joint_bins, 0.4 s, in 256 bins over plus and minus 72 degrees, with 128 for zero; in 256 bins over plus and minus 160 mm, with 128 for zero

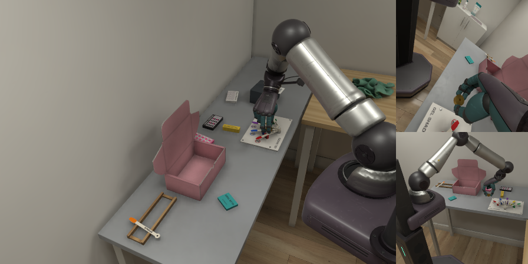R joints 11 61 -32 76 -133 -90 20, 481 -174 108, -5 0 -100, -28 96 1, 17, tips 16 30 124, 25 63 126, 7 61 125, -10 43 56, -22 42 51. Torso joints 715. Base. Camera -85 689 840, 60 -53 -59, -69 -72 -5

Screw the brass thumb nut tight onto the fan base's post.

141 150 127 88 115 114 109 8 128 128 128 128 128 128 128 128 128 128 128 128 128 128 128 128 128 128 128
